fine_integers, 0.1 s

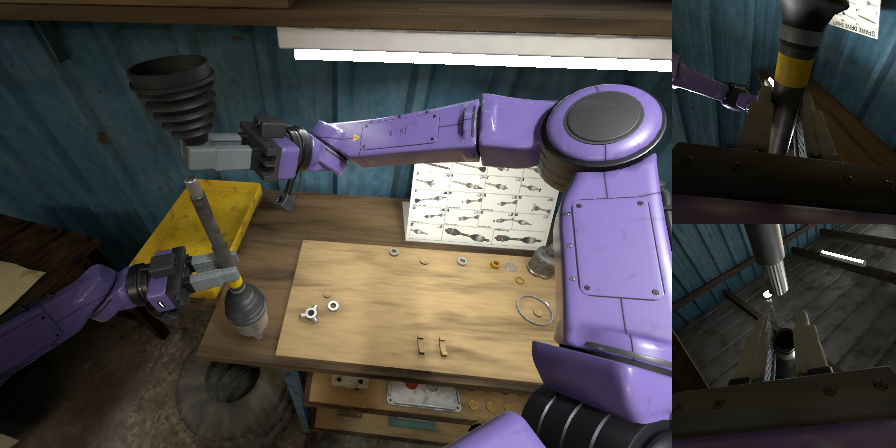R 495 -2 512, -18 94 30, -98 -19 1, 22. L 490 10 290, -16 -99 1, 99 -16 1, 25. Base. Head -23 45. Camera 125 -33 713, 65 -28 -71, -40 -92 0
49539,-180,51204,-10961,9142,14958,2214,49043,976,28953,13216,11165,-13187,2461,0,0,0,-4086,7849

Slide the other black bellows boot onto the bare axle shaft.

49558,3,51099,-10954,9150,14959,1937,49024,983,28851,13213,11193,-13214,1453,3,-1,-4,-4073,7850
